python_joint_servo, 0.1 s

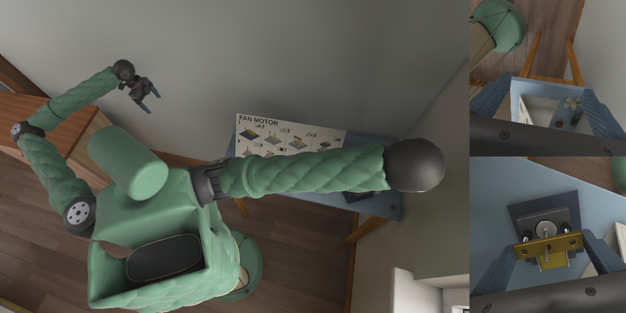R joints 38 134 -107 117 111 -27 -36, 25 -825 112, 0 0 -100, -1 100 0, 83. L joints 92 36 -80 117 104 -90 -43, 622 8 383, -12 -17 -98, 82 -58 0, 90. Torso joints 903. Base. Camera -312 -313 1296, 49 1 -87, -24 -96 -15
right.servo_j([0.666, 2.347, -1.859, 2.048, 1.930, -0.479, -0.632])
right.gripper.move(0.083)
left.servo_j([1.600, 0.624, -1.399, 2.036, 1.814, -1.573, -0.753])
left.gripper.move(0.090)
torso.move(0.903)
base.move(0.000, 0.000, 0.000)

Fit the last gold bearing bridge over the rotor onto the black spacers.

right.servo_j([0.661, 2.340, -1.858, 2.044, 1.933, -0.476, -0.614])
right.gripper.move(0.078)
left.servo_j([1.600, 0.623, -1.400, 2.035, 1.814, -1.573, -0.753])
